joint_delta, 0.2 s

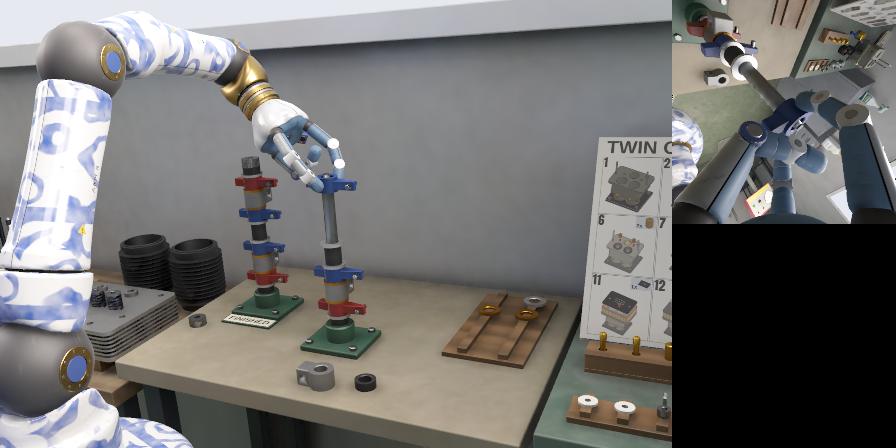R joints -22 20 1 81 -42 95 113, 508 8 1038, 5 -70 -71, 2 -71 70, 35, tips 0 29 102, 21 9 148, -22 10 148. Torso joints 379. Base. Camera -173 -727 1268, 66 69 -28, 70 -71 -9

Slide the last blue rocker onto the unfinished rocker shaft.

R499504499541503466530485t500500500i493499498m507499498 B500500500
